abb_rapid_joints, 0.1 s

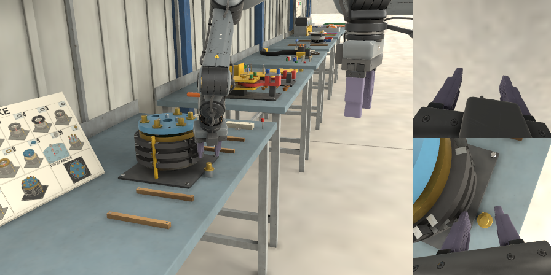R joints 72 25 -121 58 -78 0 80, 435 -374 85, -34 -37 -86, -74 67 0, 42. L joints 103 13 -118 68 -71 21 60, 600 129 332, 0 0 -100, -100 -9 0, 64. Torso joints 608. Base. Camera 1340 369 523, -73 -60 -32, -63 78 -3
T_ROB_R: MoveAbsJ [71.9,25.0,-121.1,57.9,-78.3,-0.3,80.0], vmax, fine, tool0;
T_ROB_R: g_MoveTo 41.8;
T_ROB_L: MoveAbsJ [102.5,13.1,-118.4,67.5,-70.6,20.8,60.0], vmax, fine, tool0;
T_ROB_L: g_MoveTo 64.0;
Set_torso [608.5];
Set_base [0.0,0.0,0.0];

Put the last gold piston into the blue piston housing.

T_ROB_R: MoveAbsJ [71.7,24.9,-121.1,57.4,-78.2,-0.3,79.9], vmax, fine, tool0;
